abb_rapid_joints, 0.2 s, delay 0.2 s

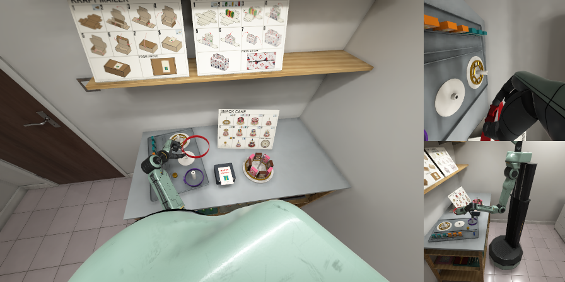R joints 9 7 106 -43 -73 -13, 573 -248 973, -18 -72 -67, 97 -26 1, 24, tips 19 27 148, 20 87 150, 8 54 76, -14 51 68. Torso joints 728. Base. Head -43 52. Camera 85 -51 1702, 45 -42 -79, -68 -73 0
MoveAbsJ [8.8,7.0,105.7,-43.0,-72.7,-12.9], vmax, fine, tool0;
g_MoveTo 23.8;
Set_thumb [19.4,27.2,148.5];
Set_index [19.9,86.6,149.8];
Set_middle [8.5,53.6,75.8];
Set_ring [-13.6,50.9,68.1];
Set_torso [728.4];
Set_base [0.0,0.0,0.0];
Set_head [-42.9,51.9];

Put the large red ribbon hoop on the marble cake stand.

MoveAbsJ [22.3,-2.7,123.7,-25.3,-67.5,-36.6], vmax, fine, tool0;
g_MoveTo 9.0;
Set_thumb [20.5,46.7,143.6];
Set_index [21.8,68.5,145.8];
Set_middle [8.5,53.4,75.7];
Set_ring [-13.6,52.3,67.6];
